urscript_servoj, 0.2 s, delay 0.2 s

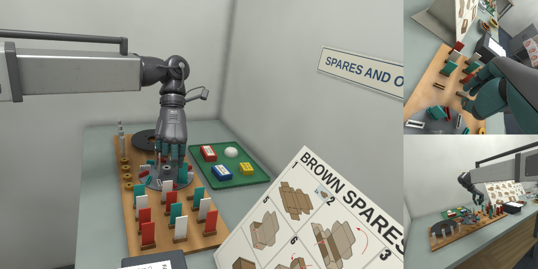R joints -2 87 213 -31 -102 113, 714 -74 967, 2 4 -100, -40 -92 -4, 10, tips 15 35 122, 24 60 122, 7 60 123, -8 31 78, -18 32 70. Torso joints 705. Base. Camera 439 -605 1335, 49 76 -43, 86 -50 9
servoj([-0.0366, 1.5231, 0.213, -0.5482, -1.7790, 1.9701])
rq_move(229)
set_thumb([0.015, 0.035, 0.122])
set_index([0.024, 0.060, 0.122])
set_middle([0.007, 0.060, 0.123])
set_ring([-0.008, 0.031, 0.078])
set_little([-0.018, 0.032, 0.070])
set_torso([0.705])
set_base([0.000, 0.000, 0.0000])

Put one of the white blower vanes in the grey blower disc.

servoj([0.0005, 1.4970, 0.155, -0.5803, -1.6189, 1.7829])
set_little([-0.018, 0.032, 0.071])
